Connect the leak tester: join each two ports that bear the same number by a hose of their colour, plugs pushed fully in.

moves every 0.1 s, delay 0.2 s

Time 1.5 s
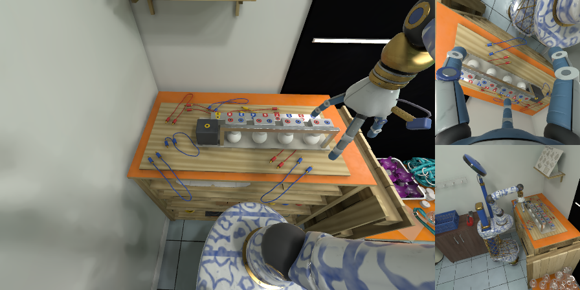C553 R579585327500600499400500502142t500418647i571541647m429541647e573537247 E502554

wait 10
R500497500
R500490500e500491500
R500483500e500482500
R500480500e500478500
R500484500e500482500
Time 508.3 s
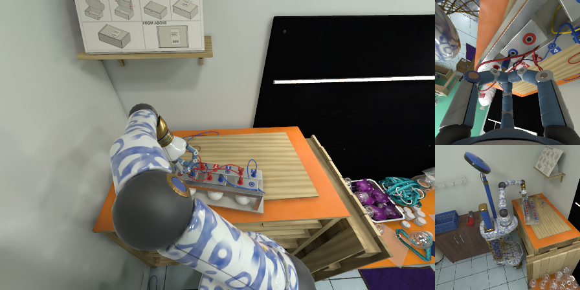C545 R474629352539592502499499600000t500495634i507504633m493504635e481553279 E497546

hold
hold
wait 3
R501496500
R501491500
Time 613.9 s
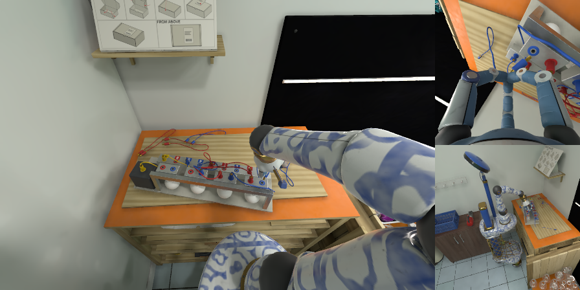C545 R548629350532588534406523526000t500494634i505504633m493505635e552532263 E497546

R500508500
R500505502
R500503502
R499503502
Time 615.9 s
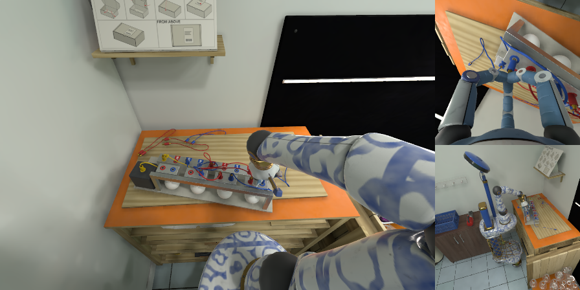C545 R543632344525593528405519524000t500494634i504503633m493505634e555533262 E497546

hold
R500503500
R501508500
R502511501
R502512501
R502512501
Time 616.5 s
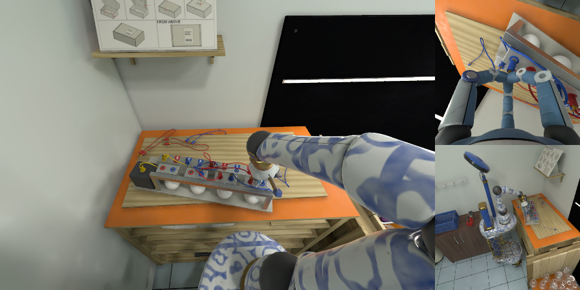C545 R543634344525593528405519524000t500494634i504503633m493505634e553532263 E497546

R502512501
R502512502t500509495i492495494m511493492
R501511502t500507497i495497497m508494495
R501510502i494497496m509494494
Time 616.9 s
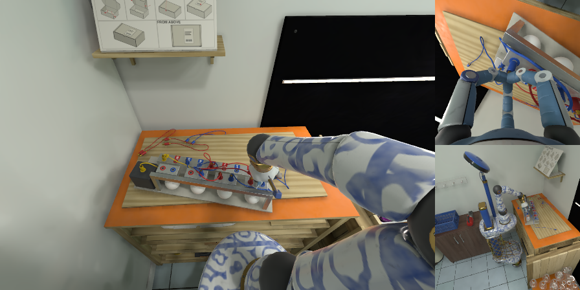C545 R543636344525593528405518524000t500493633i505503632m493505633e551532264 E497546

R502511502t500508496i493496495
R502512502t500509496m511493493
Rt500509496i492495495
R501512502t500510495i491495494m512493492
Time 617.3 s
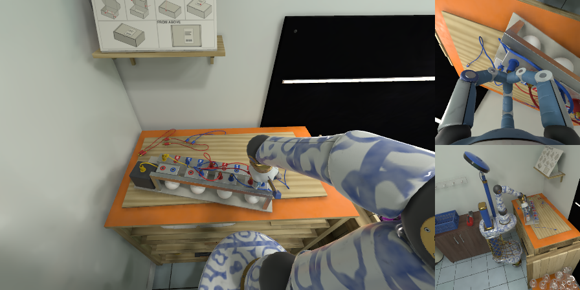C545 R543636345525593528405518524000t500493632i505503631m493505633e551532265 E497546

Rm512492492
hold
R502512502
hold
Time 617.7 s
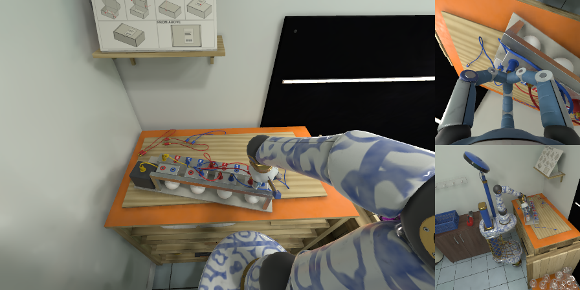C545 R543636345525593528405518524000t500492632i505503631m493504633e551532265 E497546

R500502502
R501505502
R502506502t500508496i493496495m510494493
R501502501t500501498i500500498m503498496
R501499502t500493500i508504500m495502499
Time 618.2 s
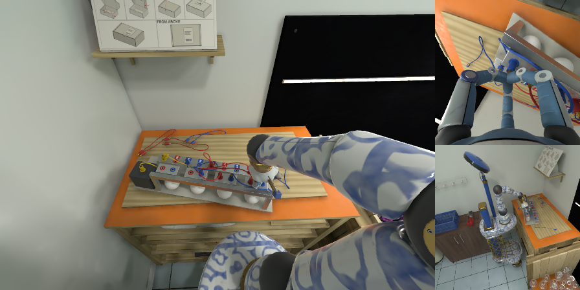C545 R543636345525593528405518524000t500493633i505503632m493505633e551532264 E497546

R501499501t500490500i510506501m492504500
R500500500t500490501i511507503m491505501
R500499500i506504502m493504501
R499491499t500499500i502501500m498501500
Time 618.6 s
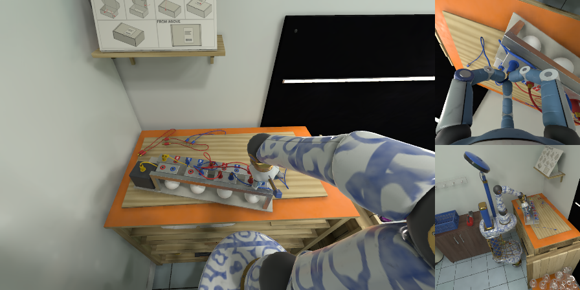C545 R543635344525593528405519524016t500483632i513508632m487508632e552532263 E497546

R498480498
R505470504499496499500
R516465516498491497500
R527471529497486495500
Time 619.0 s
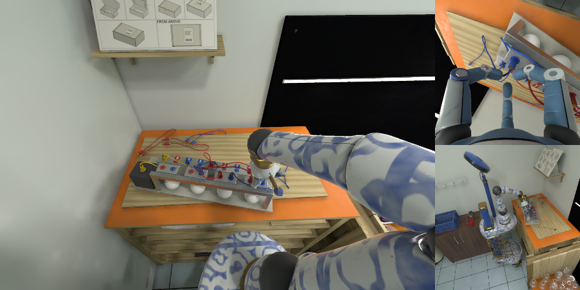C545 R544627345525593528404519521020t500482632i515509632m484509632e557533260 E497546

R537483539496481494500e492497518
R539494541496480493500e483495526
R535501535497483494500e471495527
R530503530497485494500e446495531
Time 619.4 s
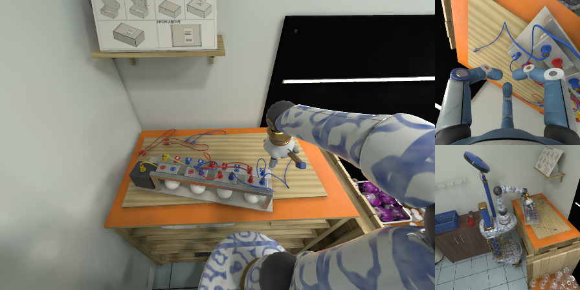C545 R557619359524593528404527495020t500482632i515509632m484509632e554532266 E497546

R529503530498486494500e426501540
R529508532500486494500e437508548
R531517531499486494500
R534525531498485494500
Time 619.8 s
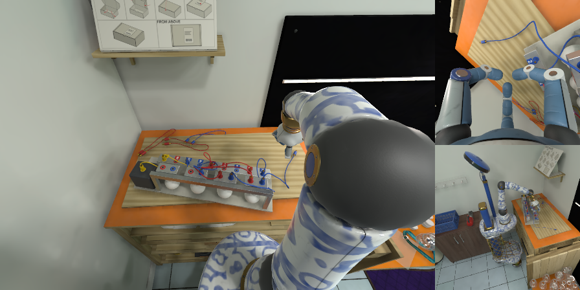C545 R570621373524592530409533473019t500482632i515509632m484509632e529533283 E497546

R533535532497484494500
R533543533497484494500
R533546532498485495500e531522544
R533547530498485495500e543522537
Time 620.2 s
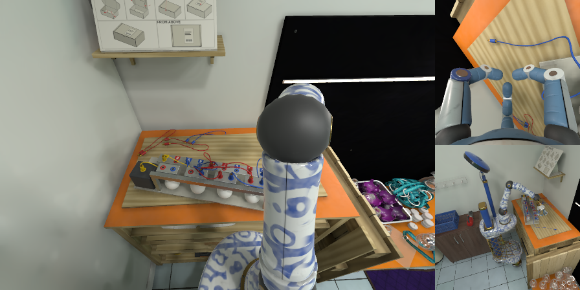C545 R583635387525592531421538451019t500482632i515509632m484509632e529541306 E497546

R532547530498485495500e547525533
R530547530498485495500e548529530
R530547530499485495500e549533526
R525545525499487495500e543533521
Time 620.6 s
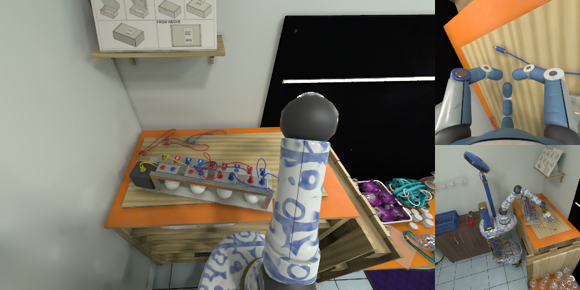C545 R597655401524592532437540433019t500482632i515509632m484509632e547553322 E497546

R517540516500492497500e533528515
R508531509501496499500e521520510
R503520503e511512505
R501511500e505506502
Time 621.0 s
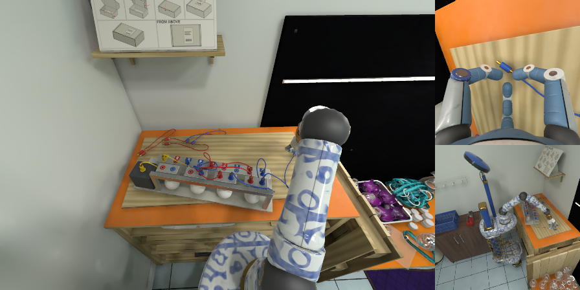C545 R604672409524591534448542425019t500482632i515509632m484509632e561565329 E497546

R500504499e502502500
Re501500500
hold
hold
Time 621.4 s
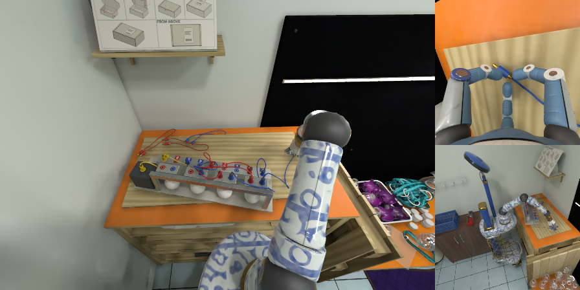C545 R605674409524591535449542425019t500482632i515509632m484509632e563566330 E497546

hold
hold
R500500500
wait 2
R499501500
R497502499
R496503498500499499500
R496502498
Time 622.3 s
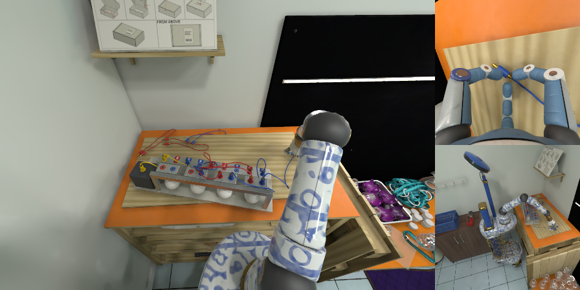C545 R604675409524591535449542425019t500482632i515509632m484509632e562566330 E497546

R496502498
R496503498e503500499
R495504498
R496504499
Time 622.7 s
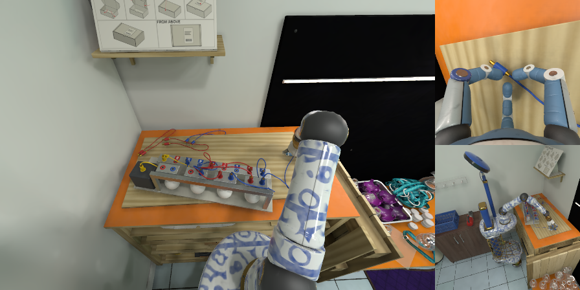C545 R602676408525590535450543425019t500482632i515509632m484509632e562566330 E497546

R498504499
R500505500
R500504500
R500503500e506502499
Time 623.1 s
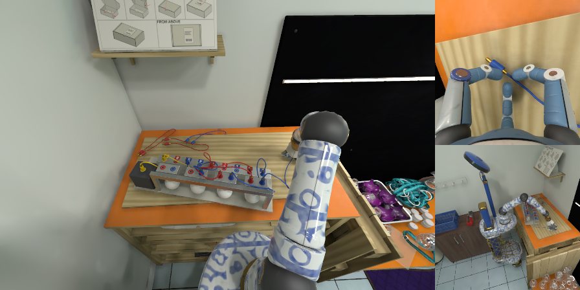C545 R601678407525590535450543425019t500482632i515509632m484509632e562567330 E497546

R500503500e506502499
R501504500e503502501
R500500500
hold
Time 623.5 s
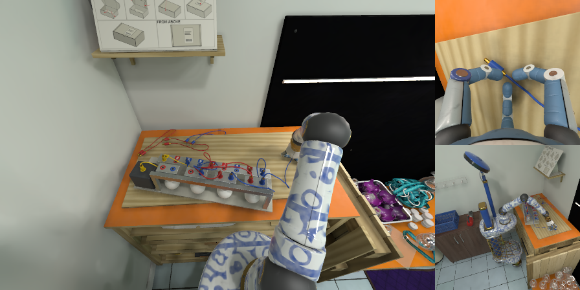C545 R601679408525590535450543425019t500483631i515509632m484509632e563567330 E497546

Rt500500501
hold
R500500500t500500501
hold
